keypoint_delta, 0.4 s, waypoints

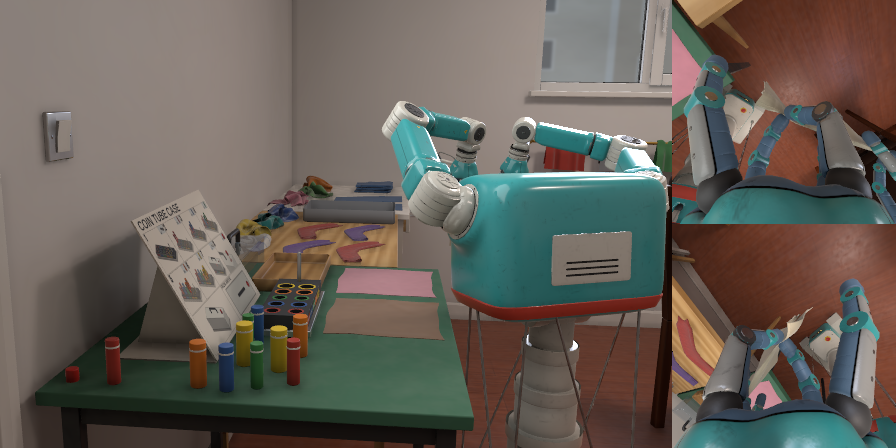R 540 284 1995, -11 97 23, 17 25 -95, 0, tips 0 -10 120, 75 0 122, 0 1 118, -75 0 122. L 371 286 1908, -5 97 24, -18 -25 95, 0, tips 0 10 120, 75 0 121, 0 -1 118, -75 0 122. Base. Camera 481, 0 19 98, 100 -1 0

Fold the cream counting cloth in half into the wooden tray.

R499501501501500501501500501t500528474i500500500m500466459 L499501501500501499500501499t500485491i500500500m500520484r500500500 B507496540
